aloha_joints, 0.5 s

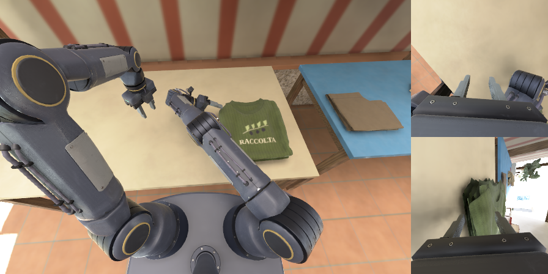R joints -37 100 -33 27 -36 101 -148, 592 -49 79, 6 -89 -45, 3 -45 89, 70. L joints -26 26 -31 94 -8 62 -120, 473 236 222, 0 0 -100, 86 -52 0, 44. Torso joints 535. Base. Camera 42 2 733, 52 0 -86, 1 -100 0
[-0.457, 0.460, -0.539, 1.649, -0.134, 1.082, -2.088, 0.40, -0.644, 1.738, -0.580, 0.463, -0.628, 1.757, -2.579, 0.63, 0.535, 0.000, 0.000, 0.000]

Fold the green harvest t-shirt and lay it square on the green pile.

[-0.456, 0.460, -0.539, 1.649, -0.134, 1.082, -2.088, 0.40, -0.642, 1.721, -0.580, 0.524, -0.630, 1.712, -2.558, 0.63, 0.535, 0.000, 0.000, 0.000]
